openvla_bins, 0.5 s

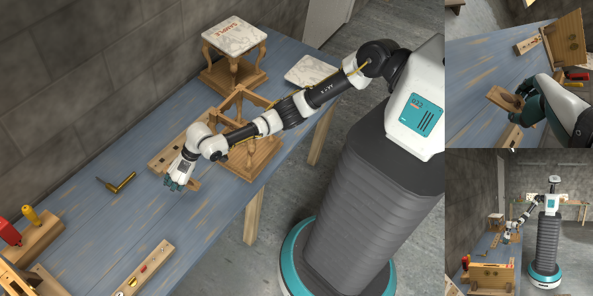R -145 114 1380, -22 30 93, -42 83 -37, 42, tips 16 15 124, 21 72 126, 4 72 125, -12 67 122, -28 88 110. Base. Camera 1268, 0 -62 -79

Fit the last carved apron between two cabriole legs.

138 96 112 180 85 104 73 128 128 128 128 128 128 128 128 128 128 128 128 128 128 128 128 128 128
